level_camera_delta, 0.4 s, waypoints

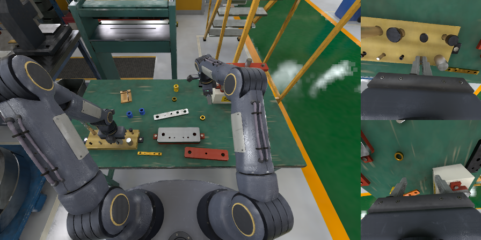R 167 645 590, 26 97 -2, 8 0 100, 76. L -315 717 342, 0 100 0, 100 0 1, 7. Base. Head 0 56. Camera 763, 0 83 56, 100 0 0

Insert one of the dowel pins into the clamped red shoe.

R500500500 L500490501500500500493 B500500500
